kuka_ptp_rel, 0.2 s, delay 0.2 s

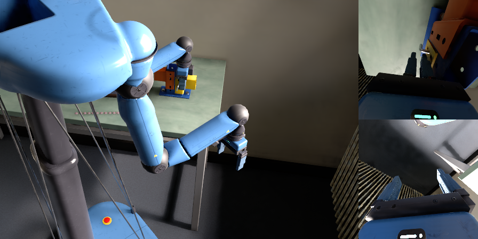R joints 15 4 111 0 -115 -15, 431 -311 102, 0 0 -100, 0 100 0, 94. L joints -7 23 81 0 -105 -40, 570 155 88, 0 0 -100, 73 68 0, 15. Torso joints 770. Base. Camera -362 -952 1237, 46 56 -69, 79 -62 3

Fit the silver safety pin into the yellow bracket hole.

R: PTP_REL {A1 0.05, A2 -0.06, A3 0.11, A4 0.02, A5 -0.03, A6 -0.04}
L: PTP_REL {A1 -0.55, A2 -1.71, A3 4.89, A4 -0.35, A5 -0.56, A6 5.49}
L: GRIP(14.9)
